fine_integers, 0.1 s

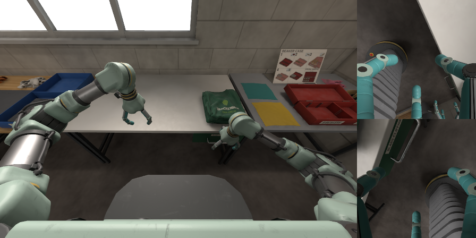R 456 -256 900, 20 -1 -98, -98 0 -20, 117, tips 0 -67 147, 58 33 147, -57 33 147. L 489 183 1070, 9 -3 -100, 100 0 9, 73, tips 0 45 147, 39 -22 147, -39 -22 147. Base. Head 0 49. Camera 105 0 1506, 66 0 -75, 0 -100 0
45555,-25610,89980,-21178,21156,-2249,11734,0,-6694,14687,5768,3345,14688,-5749,3323,14700,48857,18267,106999,21668,21556,623,7344,0,4481,14663,3863,-2224,14662,-3878,-2240,14660,0,0,0,-1,8490

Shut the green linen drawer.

done
